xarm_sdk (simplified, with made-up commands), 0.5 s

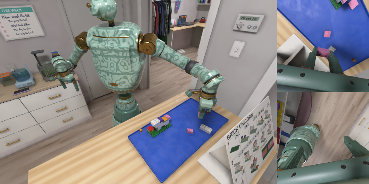R 241 -336 148, -3 0 -100, 0 -100 0, 110. L 285 576 186, 1 2 -100, -100 1 -1, 30. Base. Camera 826 427 686, -76 -27 -60, -32 95 -3
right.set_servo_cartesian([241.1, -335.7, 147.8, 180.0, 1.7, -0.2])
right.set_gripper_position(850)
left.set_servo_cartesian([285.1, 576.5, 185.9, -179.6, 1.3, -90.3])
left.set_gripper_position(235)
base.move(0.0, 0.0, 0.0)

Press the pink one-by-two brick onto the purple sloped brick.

right.set_servo_cartesian([241.3, -335.8, 147.7, 180.0, 1.7, -0.1])
left.set_servo_cartesian([296.9, 455.8, 163.4, -179.6, 0.5, -55.4])
left.set_gripper_position(0)
base.move(0.1, 0.0, 0.0)
